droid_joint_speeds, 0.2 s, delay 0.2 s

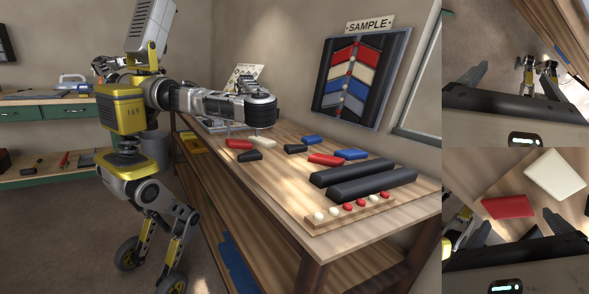R joints 89 93 -77 136 -82 98 6, 276 -338 76, 1 -1 -100, 62 -79 2, 110. L joints 146 75 -122 128 -66 100 -129, 302 296 158, 0 0 -100, 0 -100 0, 110. Torso joints 333. Base. Camera -452 -774 364, 73 56 -39, 61 -79 3

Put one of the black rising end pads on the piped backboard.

[-0.02, 0.81, -0.01, -0.04, -0.02, 0.02, -1.40, 0.00, 0.00, 0.00, 0.00, 0.00, 0.00, 0.00, 0.00, 0.00, 0.000, 0.000, 0.000, 0.00]
